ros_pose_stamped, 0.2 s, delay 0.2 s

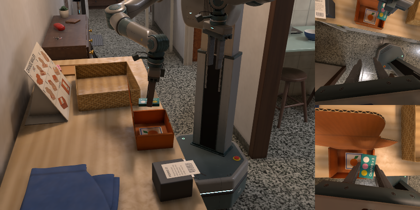R 625 34 131, 7 -12 -99, -80 -61 1, 54. L 471 254 301, 0 0 -100, -43 -90 0, 44. Base. Camera 1695 837 788, -73 -52 -45, -58 81 0
right_pose: {position: {x: 0.6248, y: 0.0339, z: 0.1308}, orientation: {x: 0.894, y: -0.442, z: 0.059, w: 0.037}}
right_gripper: {position: 0.0539}
left_pose: {position: {x: 0.4714, y: 0.2540, z: 0.3008}, orientation: {x: 0.976, y: -0.218, z: 0.002, w: 0.000}}
left_gripper: {position: 0.0441}
base: {forward: 0.0000, left: 0.0000, turn_left: 0.000}

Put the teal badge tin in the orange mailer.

right_pose: {position: {x: 0.6989, y: 0.1046, z: 0.0990}, orientation: {x: 0.915, y: -0.398, z: 0.065, w: 0.028}}
right_gripper: {position: 0.0436}
left_pose: {position: {x: 0.4714, y: 0.2539, z: 0.3008}, orientation: {x: 0.976, y: -0.218, z: 0.002, w: 0.001}}
base: {forward: 0.0000, left: -0.0001, turn_left: 0.000}
